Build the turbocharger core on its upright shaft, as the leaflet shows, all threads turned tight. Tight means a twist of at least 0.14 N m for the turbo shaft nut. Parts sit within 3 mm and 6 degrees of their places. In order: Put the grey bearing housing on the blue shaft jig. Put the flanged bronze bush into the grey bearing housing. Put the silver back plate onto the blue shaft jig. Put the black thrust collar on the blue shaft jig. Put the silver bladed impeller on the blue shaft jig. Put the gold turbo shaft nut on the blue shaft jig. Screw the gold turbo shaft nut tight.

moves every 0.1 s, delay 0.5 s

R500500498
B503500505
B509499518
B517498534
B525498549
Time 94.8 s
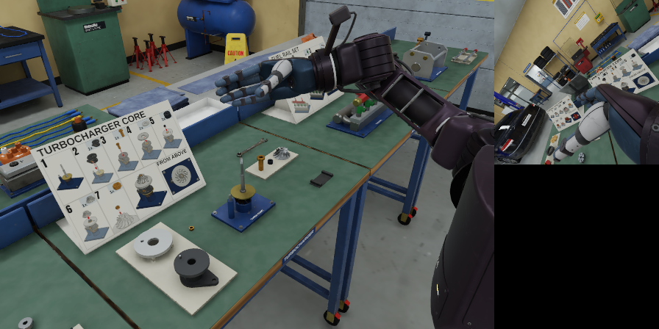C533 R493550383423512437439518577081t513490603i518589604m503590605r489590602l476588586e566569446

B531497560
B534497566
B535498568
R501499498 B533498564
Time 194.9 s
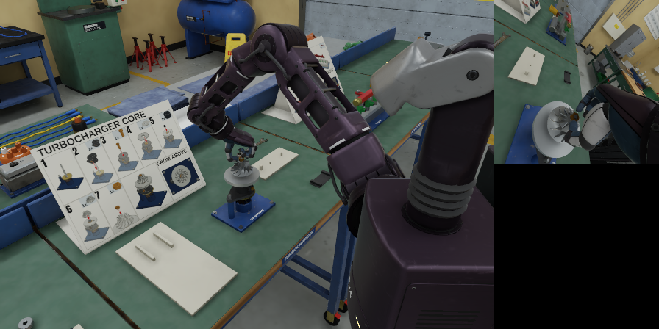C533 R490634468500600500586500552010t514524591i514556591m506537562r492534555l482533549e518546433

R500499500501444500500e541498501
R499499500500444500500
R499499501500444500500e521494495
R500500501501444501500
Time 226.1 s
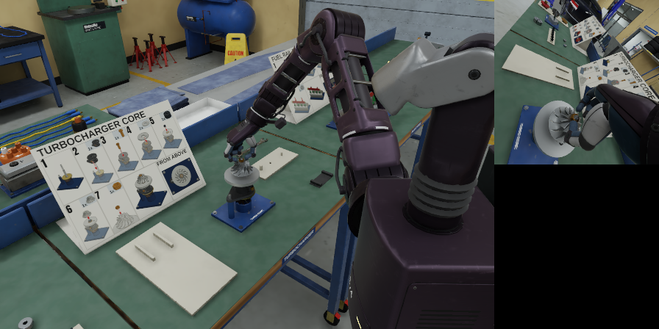C533 R489635469500600500412500452011t515523590i515556592m505537562r492534555l482532550e536548441

R501499499500496500500
R500499498
hold
hold
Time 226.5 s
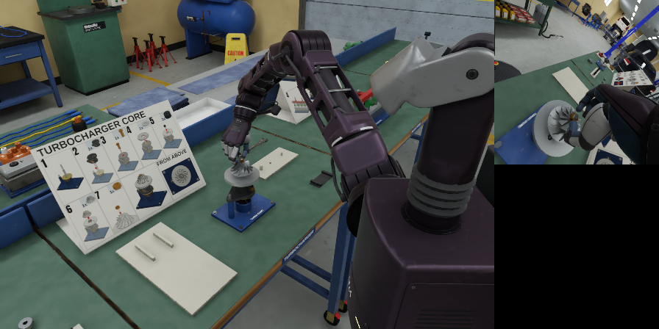C533 R489635469500600500459500409011t515523590i515556592m505537562r492534555l482532550e525556443

hold
Rt500505500i500495500
hold
Ri500495500
Ri501495500
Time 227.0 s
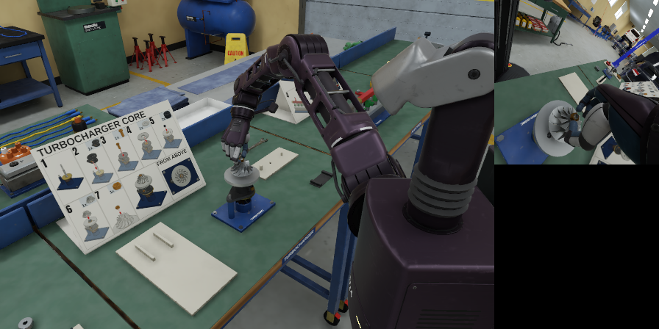C533 R489635469500600500462500408011t515523590i515556592m505537562r492534555l482532550e524557444

Rt500496500i501495500
Rt500498500i500498499
Rt501503498i501495497m500500498r500500499l500501499
Rt501509496i502491494m500500497r500500497l500500498
Rt501510495i502491494
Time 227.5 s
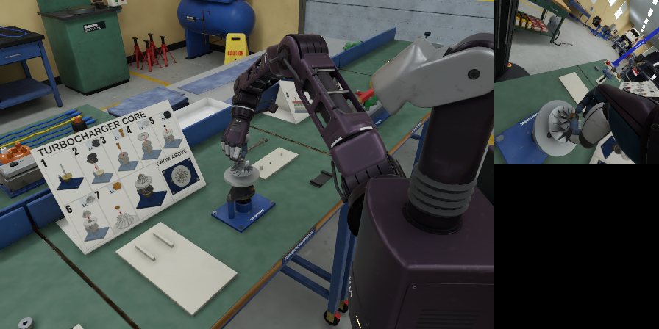C533 R489635469500600500462500408005t515527590i515552592m505537562r492534555l482532550e524557444

Rt500506498i501493496m500500497l501500498
R501500499500504500500m500500497r500500498l501501498
R500500499500517500500r500500498
R501500500500532500500t502507497i502492496m500500497r500500498l500500498
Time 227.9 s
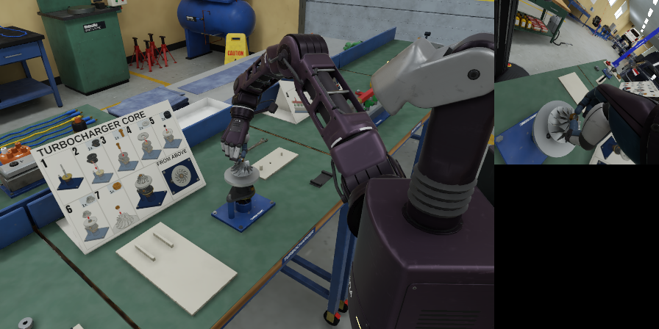C533 R489635469500600500462500408004t515527590i515549591m505537561r492534555l482533549e524557444

R501500500500545500500t502508496i502492495r500500498l500500498e515479490
R501500499500552500500t502509496i501491495m500500498r500500498
R502500499500556500500m500500498r500500498l500500498
R502499499500557500500t502511496i501489495m500500498r499501498l500501498
